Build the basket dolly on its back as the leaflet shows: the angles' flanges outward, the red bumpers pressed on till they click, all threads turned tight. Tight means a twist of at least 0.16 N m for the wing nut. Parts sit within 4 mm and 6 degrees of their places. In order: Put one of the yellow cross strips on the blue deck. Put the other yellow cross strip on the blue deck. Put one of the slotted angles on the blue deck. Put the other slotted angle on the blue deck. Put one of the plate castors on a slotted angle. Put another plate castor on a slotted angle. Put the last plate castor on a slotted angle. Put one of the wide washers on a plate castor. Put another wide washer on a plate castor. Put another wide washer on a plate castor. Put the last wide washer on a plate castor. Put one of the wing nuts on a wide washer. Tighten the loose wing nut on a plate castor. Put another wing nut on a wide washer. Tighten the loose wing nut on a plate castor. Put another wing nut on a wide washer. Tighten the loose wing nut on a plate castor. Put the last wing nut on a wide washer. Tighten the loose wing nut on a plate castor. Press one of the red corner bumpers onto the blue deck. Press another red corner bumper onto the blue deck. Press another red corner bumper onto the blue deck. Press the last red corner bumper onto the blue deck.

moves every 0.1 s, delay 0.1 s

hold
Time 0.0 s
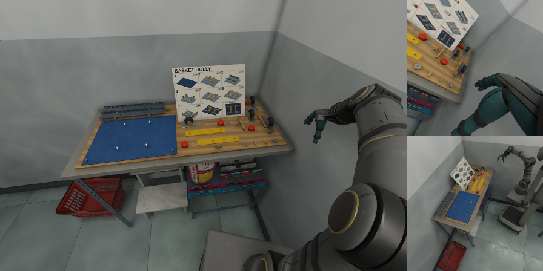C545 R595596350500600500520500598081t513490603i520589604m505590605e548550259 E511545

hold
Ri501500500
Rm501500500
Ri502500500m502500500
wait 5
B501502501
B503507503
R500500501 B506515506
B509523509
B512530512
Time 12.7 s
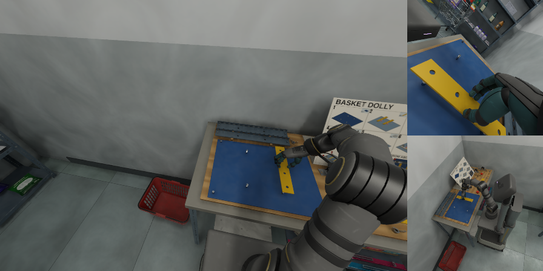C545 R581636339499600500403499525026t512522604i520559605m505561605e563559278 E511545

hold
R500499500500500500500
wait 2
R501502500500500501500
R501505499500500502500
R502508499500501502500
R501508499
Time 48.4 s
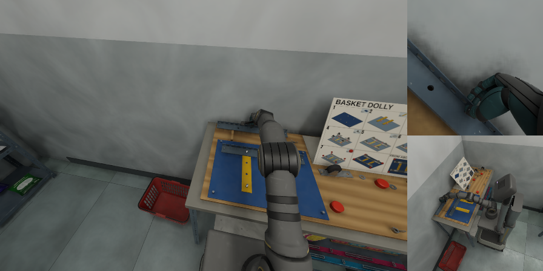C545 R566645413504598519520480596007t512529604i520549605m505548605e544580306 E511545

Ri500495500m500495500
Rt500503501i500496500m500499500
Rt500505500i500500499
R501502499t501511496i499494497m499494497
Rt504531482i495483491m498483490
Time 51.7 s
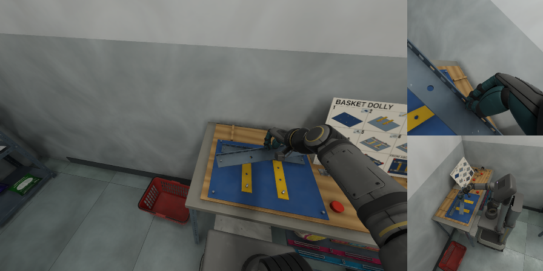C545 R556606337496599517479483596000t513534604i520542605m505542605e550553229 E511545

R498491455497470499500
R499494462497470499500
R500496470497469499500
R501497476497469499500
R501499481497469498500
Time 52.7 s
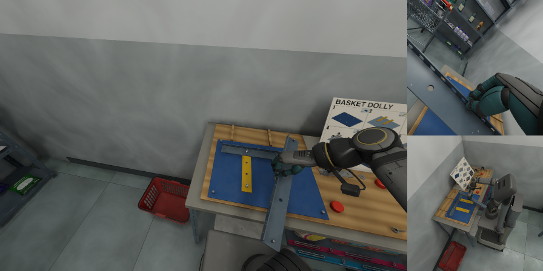C545 R555603310490599504410490543000t513534604i520543605m505542605e565559224 E511545

R502506497499470497500
R502506499499470497500t506546460i491472481m497480485
R502507501500469497500m498483487e508496530
R502508502500470498500e507497529
R503510502501470498500t499544461i491470480m499489491
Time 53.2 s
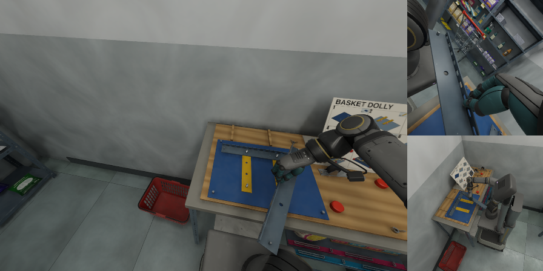C545 R556607308493600499400493497000t522535603i520544606m504535601e569556237 E511545

R503510503501470497500t494540463i491470478m499495496
R502511504501470497500t494532470i492471482m499495497
R502512505500471497500t494519484i495483488
R502517506501471498500t493516488i495485490
R503518506501470499500i495483488m500499499
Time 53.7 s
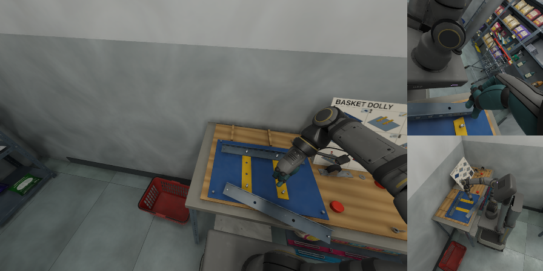C545 R557612310497600498413497451000t528559589i517533601m503522592e572556249 E511545

R503520506502470499500t493518484m500501500
R503520507502470498500m500501501
R502522507502470498500
R502525507502471499500t492515487i495484489m500501501
R502529506502471499500t491510491i496488493m501503503
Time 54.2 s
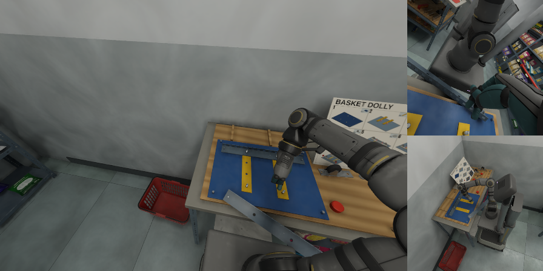C545 R558621312500600500444500417000t529560590i517533601m502522592e578560260 E511545

R502533505502473499500t490504496i497492496m501505505e508511518
R501533503502479500500t489499499i497494498m501507506e506509515
R500530502502486500500t488495502i498497499m501508505
R500519500501493500500t487491504i498503501m501508505
Rt486485507i500509503m501509505
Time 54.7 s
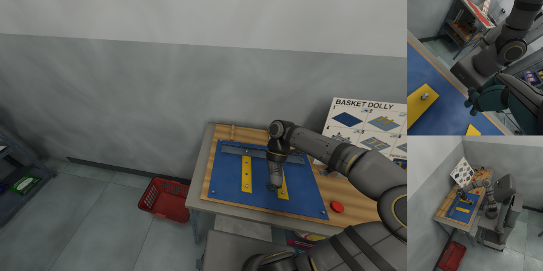C545 R558635314500600502478502402000t529553592i518533602m504529598e582565268 E511545

Rt487482508i501509503m501508504
R500500500t488483509i501508503
Rt489484509i500508503
Rm500501501 E502501
Rt490486509i499509503 E518511
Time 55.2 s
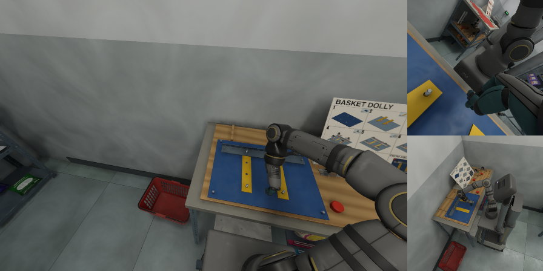C545 R558638314500600503481503402000t527548594i517534603m505539604e583566269 E511545

Ri499509502 E548528
Ri499508501 E582548
Rt492491505 E608564
Rt493493503i499507500 E619570
E610565
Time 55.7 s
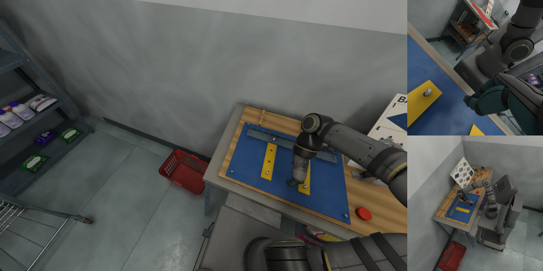C555 R580634296501600503454503411000t524540601i516538603m505540604e591563245 E527554

Rt494493502i499506502 E584549
Ri499506503
hold
Ri499506502
Rt495493502i499506502
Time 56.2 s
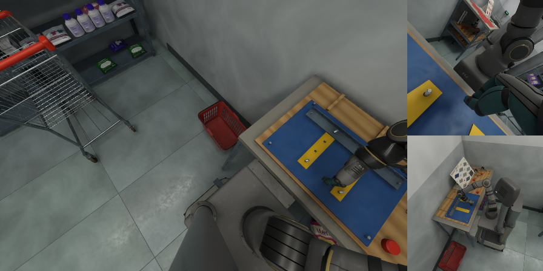C569 R599630261502600502422503438000t524540601i515539603m505541605e589558210 E551568

Rt495493502
hold
hold
E504500
E518498
E542494
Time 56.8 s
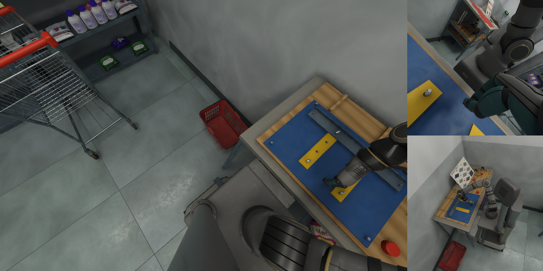C569 R600630259502600502421503439000t522535602i515542603m505542605e588558209 E552569

E572490
E601486
E627482
E647479
Rt499501500 E661478
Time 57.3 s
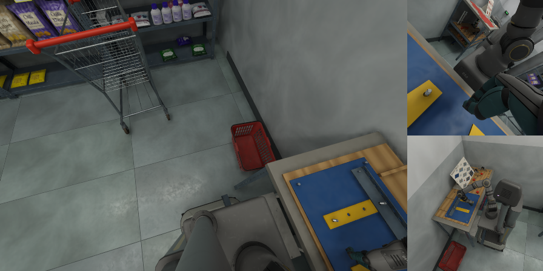C565 R600631210503600501402503481000t520533603i515542604m505542605e567559170 E579565

E668477
E668477
E660478
E646480
Rt498501500 E624482
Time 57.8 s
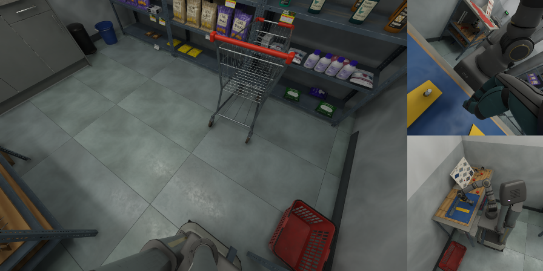C558 R545633138502600498423503563000t520533603i515542604m505542606e493561138 E629558

E598486
E567490
Rt499502500
hold
hold
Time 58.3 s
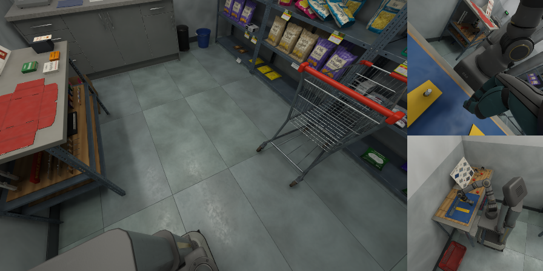C555 R501634126501600497456503590000t519533603i515543604m505542606e454563147 E654554

hold
Ri500502501
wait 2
E497500
E486499
E466498
Ri500501500 E441496
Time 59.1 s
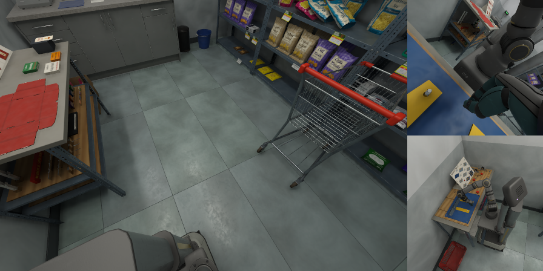C555 R503634126501600497455503589000t519534603i515543604m505542606e456563146 E653554

Rt499502500 E415495
E391493
E369492
E351490
E336489
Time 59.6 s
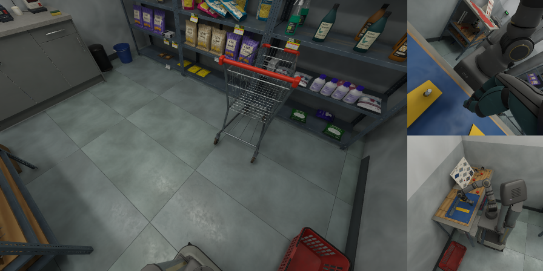C553 R555635142503600499416503555000t519534604i515543604m505542606e503563136 E623552

E326488
E320488
E319488
Ri500500501 E322489
Rt498502500 E330489
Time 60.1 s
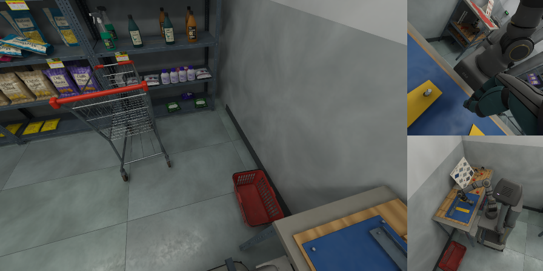C549 R603636223503600501407503465000t519535604i515543604m505542606e577565178 E569549

E342490
E358491
Ri500500499 E377492
E400493
E425495
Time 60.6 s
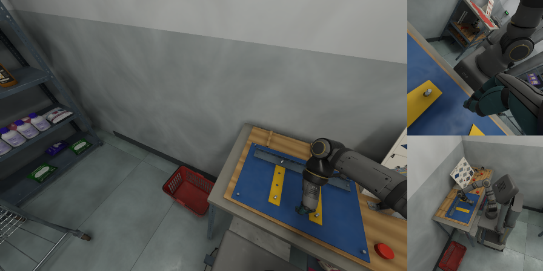C546 R575637299501600503460503408000t519535604i515543605m505541605e589566249 E524546

E452497
hold
hold
hold
hold
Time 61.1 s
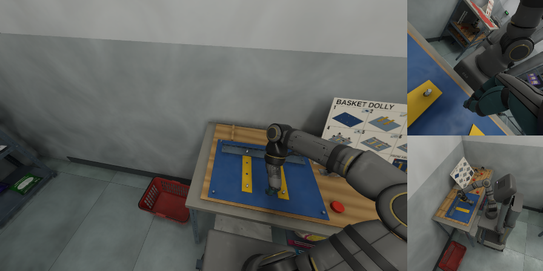C545 R558637314500600503480503402000t519535604i515544604m505542605e583566269 E511545

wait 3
Ri500499500 B497500500
B491502500
B482504500
B472505500
B463507500
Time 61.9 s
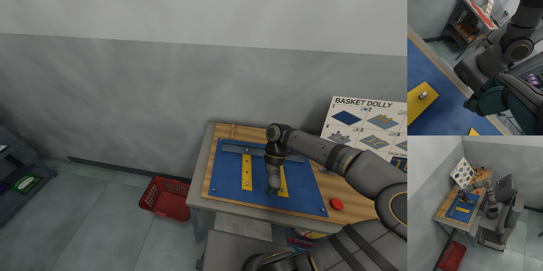C545 R558638314500600503481503402000t519535604i515544605m505541605e582566268 E511545

B455508500
B448510500
B442511500
B438512500
B434512500
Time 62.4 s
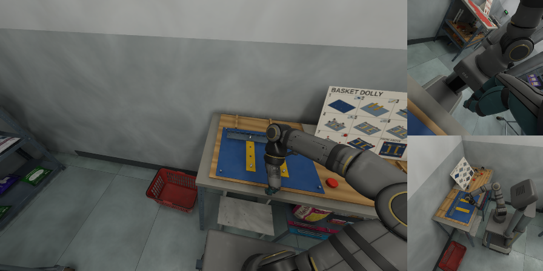C545 R558638314500600503481503402000t519535604i515544605m505541605e583566268 E511545

B432513499
B431513499
B432513500
B433512500
B436512500
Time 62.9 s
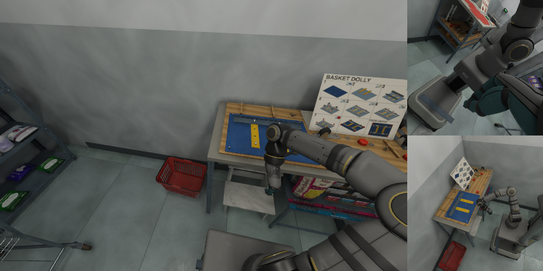C545 R558637314500600503481503402000t519535604i515544605m505541605e583566269 E511545

B441511500
B447510500
B453509500
B461507500
B469506500
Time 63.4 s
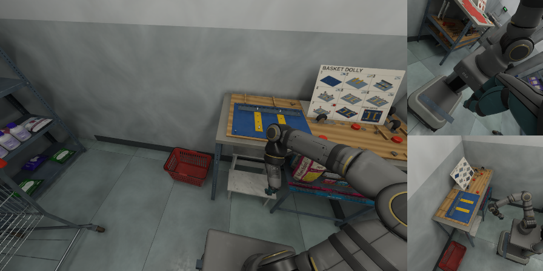C545 R558637314500600503481503402000t519535604i515544605m505541605e583566269 E511545

B478504500
B487502500
hold
hold
hold
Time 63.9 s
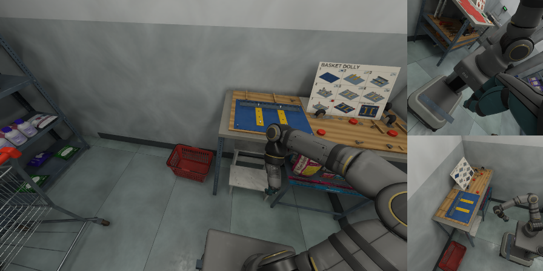C545 R558637315500600503481503402000t519535604i515544605m505541605e583566269 E511545

hold
hold
hold
R501498501501500500500
R503494502503501499500
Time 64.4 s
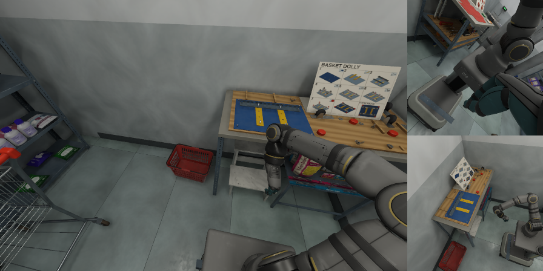C545 R558637314500600503481503402000t519535604i515544605m505541605e583566269 E511545

R505489503505502498500
R507483504507503496500
R509478505509503495500
R510473505510503493500
R511470504511503491500
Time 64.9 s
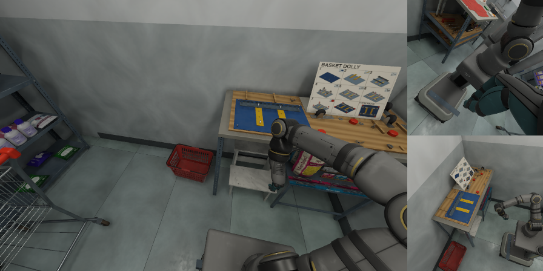C545 R561631316506599513478514404000t519535604i515544605m505541605e581563264 E511545

R510467504512504489500e478482476
R509466503512504487500e471481476
R507466503511503485500e466481478
R505469503510503484500e462483482
R503473504508502482500e458484488
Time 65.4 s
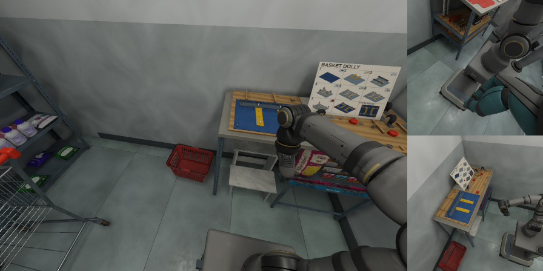C545 R566616318525592530478535409000t519535604i515544605m505541605e570555254 E511545

R500480505504502481500e454486496
R498488506501501481500e453489505
R496498508497500482500e454493513
R496510509493500484500e457497522
R497522509489500486500e463501531
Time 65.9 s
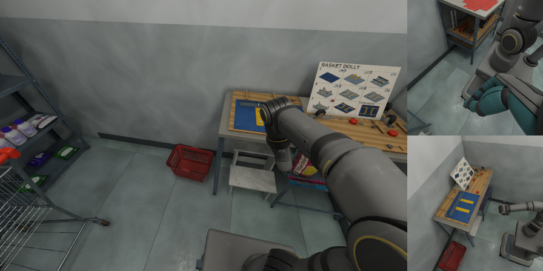C545 R566609321551580532488544411000t519535604i515544605m505541605e551549253 E511545

R499533509486500489500e471505538
R501542507484499493500e481509543
R503551504482499498500e491513546
R503556499481500503500e502516547
R502560495481501507500e512519546
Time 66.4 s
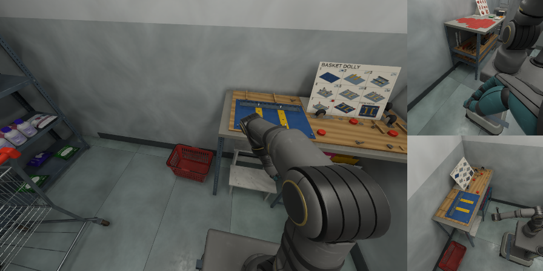C545 R566626323561578514493522403000t519535604i515544605m505541605e538552270 E511545

R500560490483502511500e521520542
R497558487484503515500e528522537
R493554485486503518500e533522531
R489548485489504520500e537523525
R486541486491505521500e539522518
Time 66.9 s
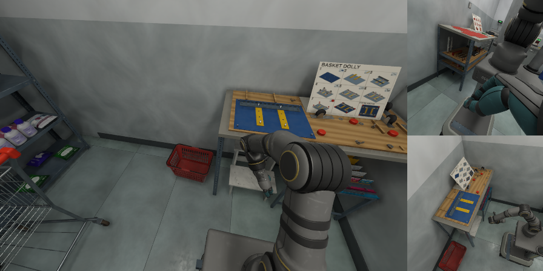C545 R564653317544589490488495401000t519535604i515544605m505541605e547561289 E511545

R484533488494506521500e540521512
R483526491496506520500e538520508
R483520494498506519500e536518503
R484514497499506517500e532517500
R486509499500505515500e527515498
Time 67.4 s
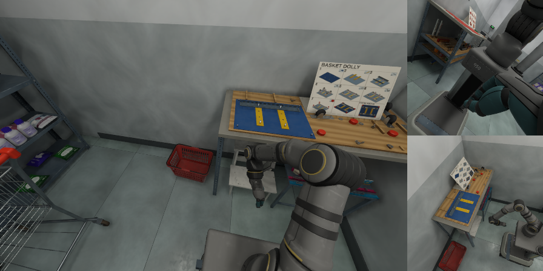C545 R555667313513597480483482403000t519535604i515544605m505541605e564571294 E511545

R489506500501504512500e522512497
R491503500501503509500e517509497
R494502500501503506500
R497501500500502504500
hold
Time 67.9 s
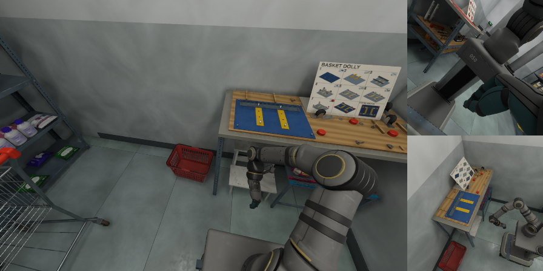C545 R550669313497598481481480404000t519535604i515544605m505541605e574576293 E511545

hold
hold
R501500500
R501503500e500504500
R501508500e500509500
R500514500e500514500
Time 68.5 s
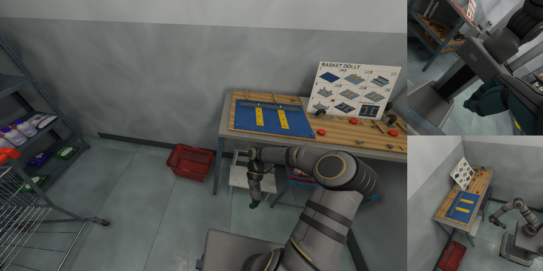C545 R550669313496598480480480404000t519535604i515544605m505541605e575576293 E511545

R500518500e500519500
R500523500e500523500
R500527500e500527501
R500530500e501528502
R500528500e501527502
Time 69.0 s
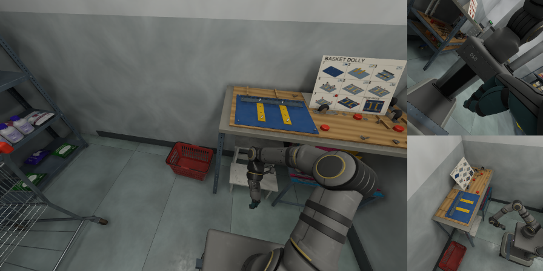C545 R550670313496598480480480404000t519535604i515544605m505541605e575576293 E511545

R501525500e500525501
R501524500e500524500
R501524500e500524500
R500523500e500524500
R500522500e500523499
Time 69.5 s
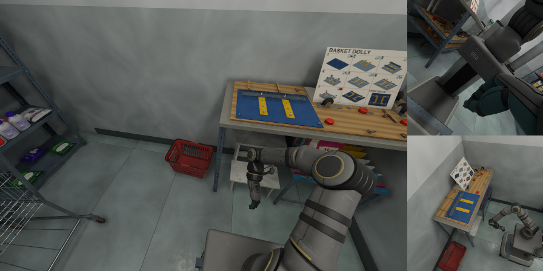C545 R550671313496598480480480404000t519535604i515544605m505541605e575577294 E511545

R500524500e500524500
R500524500e500524500
R500524500e500524500
R500522500e499523499
R501524500e500524499
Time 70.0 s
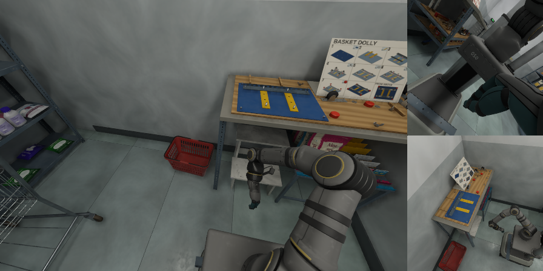C545 R550671313496598480480480404000t519535604i515544605m505541605e575577294 E511545

R501526500e500525500
R501525500e500525500
R500525500e500525500
R500523500e500524499
R500524500e500525500
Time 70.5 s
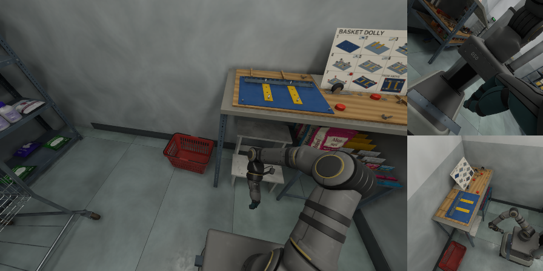C545 R550671313496598480480480404000t519535604i515544605m505541605e575576294 E511545

R500524500e500524500
R500524500e500524500
R500524500e500524500
R500523500e500524499
R500524500e500525499
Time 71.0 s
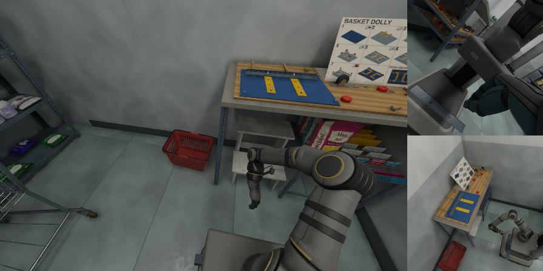C545 R550671313496598480480480404000t519535604i515544605m505541605e575576294 E511545

R501526500e500526500
R501525500e500525500
R500523500e500523499
R500519500e499521498
R500514500e499517497
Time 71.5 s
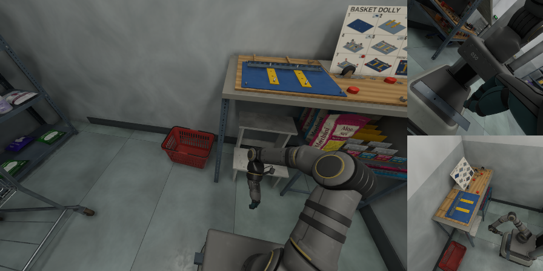C545 R550670313496598480480480404000t519535604i515544605m505541605e575576294 E511545

R500509500e500511498
hold
hold
hold
R500510500t499501500i500501500m501500500
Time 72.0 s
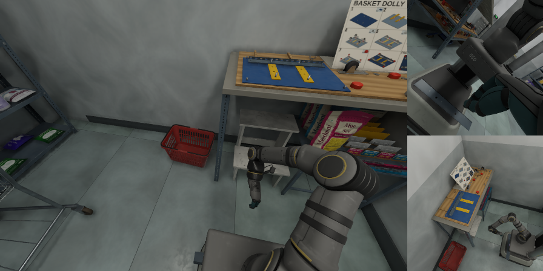C545 R550669313496598480480480404000t519535604i515544605m505541605e574576293 E511545

R499521500501500500500t498487503i501512503m501514503
R497532500t498465502i501532503m501533503
R496537500502499500500t498457498i498542499m501541500
R496540499502499499500t499467496i498535495m500530498
R496541498503499499500t498483496m499519497
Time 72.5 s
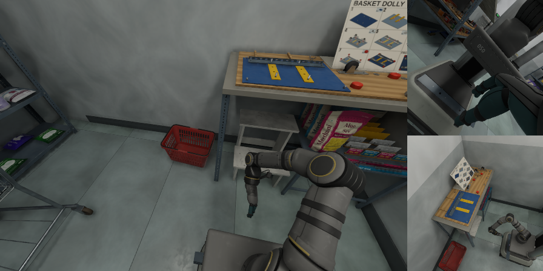C545 R549680313496598481481481404065t517500606i515579607m506577608e575582297 E511545

R496541497
R495541496502499500500m500504499
R495540495503499500500t499499499
R495540494t499500500
R494540493503500500500
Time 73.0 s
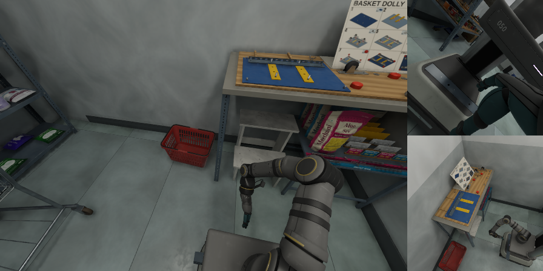C545 R547699311497599485482484403081t514489603i515592603m505589606e575594303 E511545

R494540491503500499500t499500500
R493539488503499499500
R494538486504499499500
R492536483504499500500
R492534479504499500500
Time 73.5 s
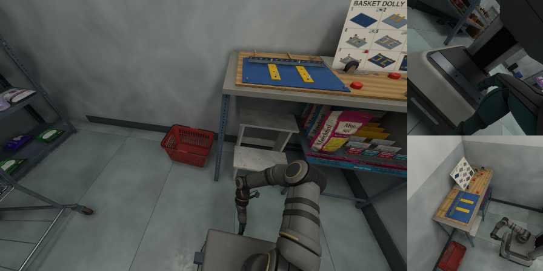C545 R544717306498599489483489402081t513489603i515592603m505589606e573605308 E511545

R491531475504499500500
R491527471504499499500
R491523468504499499500
R490519465504499499500
R491514462504499500500
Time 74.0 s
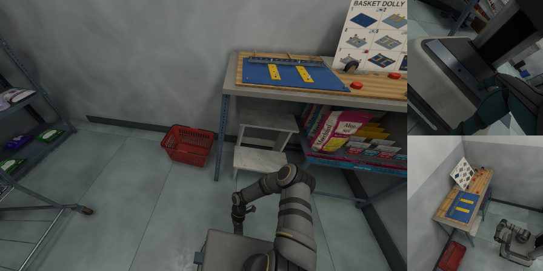C545 R540730294500600495484495401081t513489603i515592603m505589606e570613310 E511545

R491509462504499500500
R493505466503499500500
R494503472502499500500
R496501483
hold
